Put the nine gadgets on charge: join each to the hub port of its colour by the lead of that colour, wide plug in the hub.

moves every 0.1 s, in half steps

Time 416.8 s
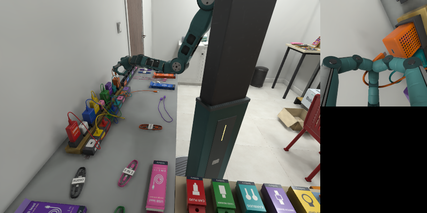C531 R422603539420558515515543411000t500491637i505503635m491505637e529571483

hold
R500506498498500500500
R500512494496500500500
R500516492494498500500
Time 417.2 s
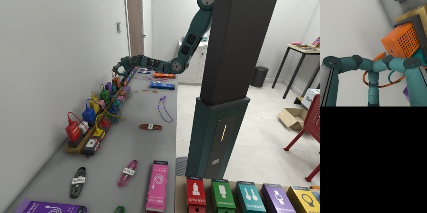C531 R422604538420558514514542410000t500491637i505503635m491505637e529571483

R500516492494498500500
R500514494
R496510496
R496508498
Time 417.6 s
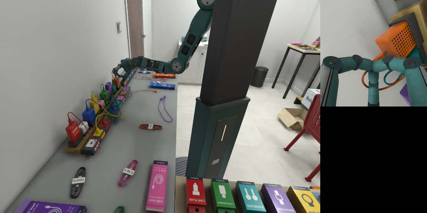C531 R422607537419558512515539409000t500491637i505503635m491505637e529571483

R496506498
R496504498
R498506498
R498508498t500511492i489494491m513492488
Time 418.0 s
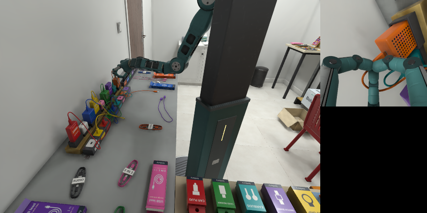C531 R421607537419558512515539409000t500491637i505503635m491505637e528571483

R500510498t500512491i488493490m515492487
R500512500t500513490i487492488m516491485
R500514500
hold
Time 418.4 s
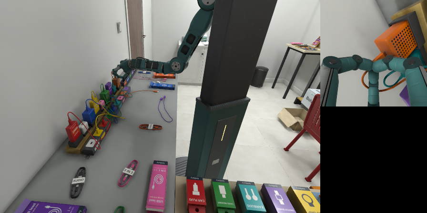C531 R421607537419557512515540409000t500491637i505503635m491505637e528571484

Ri487492489
hold
hold
R502516500t500519484i480489480m523487476
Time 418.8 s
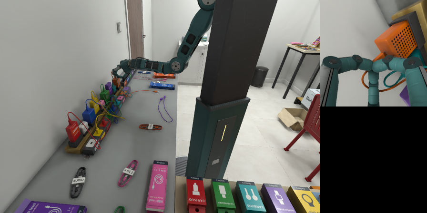C531 R421608537419557512515540409000t500491637i505503635m491505637e527571484

R504520502t500524478i475485470m528484466
R504524502t500524477i474485469m528484465
R504526500
R504528500
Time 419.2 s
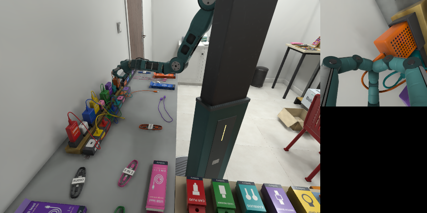C531 R421608537418557512515540410000t500491637i505503635m491505637e527571484

R504530500
R502528500m528484465
R502532502
hold
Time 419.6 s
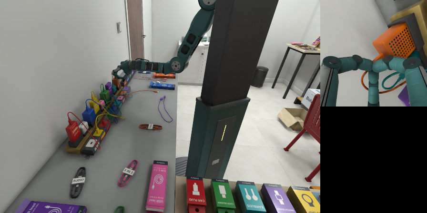C531 R421609537418556512514540410000t500491637i505503634m491505637e527570484

hold
hold
R502522502
R502512502i474485470
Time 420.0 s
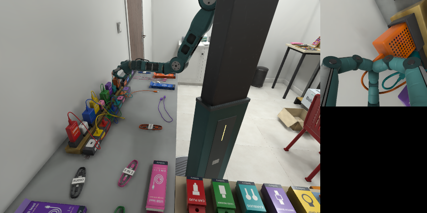C531 R421609537418556512515540410000t500491637i505503635m491505637e527571484

R502506502t500518484i480489479m522487475
R502502500t500505494i495497494m508495491
Rt500494499i507504501m496502498
Rt500493500i509505502m494503499
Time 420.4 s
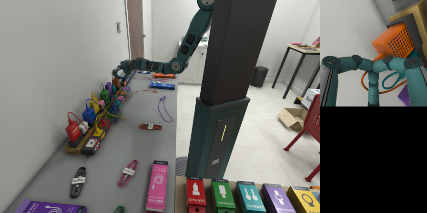C531 R421609537419558512515539409001t500490636i506503634m491505636e528571483

R504498502t500492501i510506503m494504500
R506494502t500496501i505503502
R510492499t500499500m499501501
R516488497t500499500i501500500m499501501
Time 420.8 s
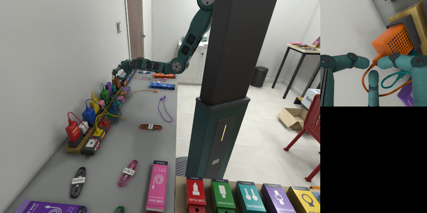C531 R422608537419558512515539409017t500483637i514508636m486508636e529571483

R526482497
R534478496i501501500m499501500
R542472496
R544470493
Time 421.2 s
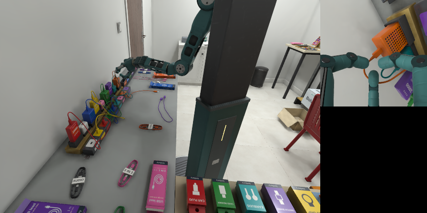C531 R429604536419558512515539409019t500482637i515509636m485509637e535574480

R528478494
R510492497
hold
hold
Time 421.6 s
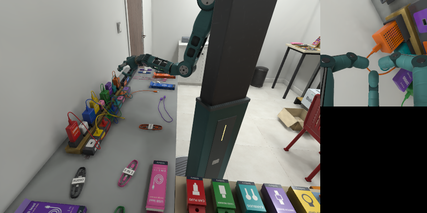C531 R433601535419558512515539409019t500482637i515509636m485509637e539575479

hold
R516504507503504486500
R535508516508510467500
R555512521509516447500
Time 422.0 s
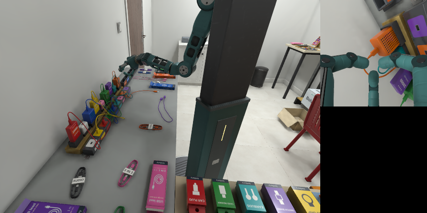C531 R436602537426566516516540410019t500482637i516509636m485509637e538575479

R568516524508518433500
R579516521504516426500
R585514517498512422500
R589512511490508422500
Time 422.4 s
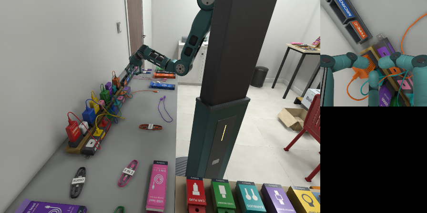C531 R453606541468592524525532409019t500482637i516509637m485509637e533573481

R591514507482506423500
R590518503476504425500
R590524499472502429500
R588538493468500436500
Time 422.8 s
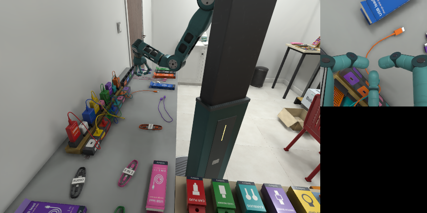C531 R473610541519598509532503405019t500482637i516509637m485509637e523568487

R583554487467498442500
R573574486469494454500
R559586487474492467500
R539582488483494481500
